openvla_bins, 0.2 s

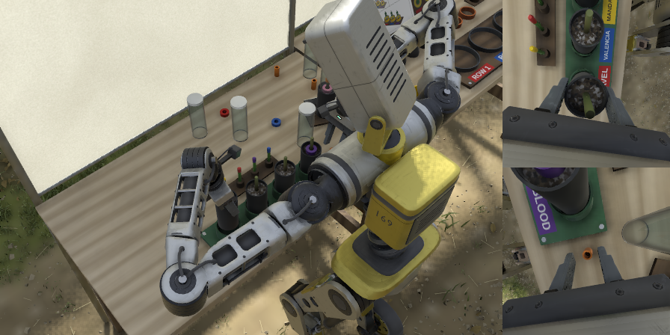R 239 -66 1586, -20 75 63, -65 -58 49, 37. L -59 85 1357, 28 47 84, 51 67 -54, 57. Base. Camera 1261, -3 -62 -78

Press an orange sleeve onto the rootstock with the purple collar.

127 136 137 128 128 128 87 128 132 133 128 128 128 126 128 128 128
